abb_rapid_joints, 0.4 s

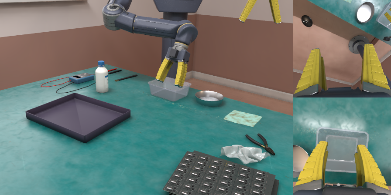R joints 62 18 -88 93 80 -121 159, 611 -91 810, 33 -31 -89, -67 -74 0, 80. L joints 83 43 -74 98 132 -128 88, 610 269 1076, 0 0 -100, -19 -98 0, 110. Camera 1799 -234 1217, -93 4 -37, 3 100 2
T_ROB_R: MoveAbsJ [61.6,17.7,-87.9,92.6,80.3,-120.6,158.6], vmax, fine, tool0;
T_ROB_R: g_MoveTo 80.5;
T_ROB_L: MoveAbsJ [83.3,43.4,-73.7,97.7,132.3,-128.0,87.9], vmax, fine, tool0;
T_ROB_L: g_MoveTo 110.1;

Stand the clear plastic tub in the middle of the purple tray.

T_ROB_R: MoveAbsJ [59.4,17.1,-88.3,90.1,75.8,-117.3,156.5], vmax, fine, tool0;
T_ROB_R: g_MoveTo 103.6;
